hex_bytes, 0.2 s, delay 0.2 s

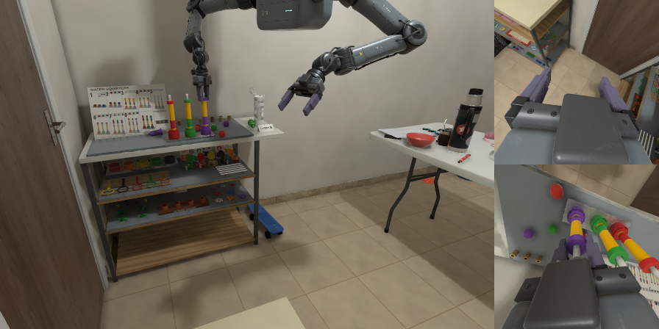R -241 280 1509, -1 100 1, -63 0 -78, 36. L 157 203 915, -57 62 -54, -69 0 72, 94. Base. Camera 1326, 0 41 91, 100 0 0

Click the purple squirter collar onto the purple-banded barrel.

80180180A800800800753800800800800800800000800800800
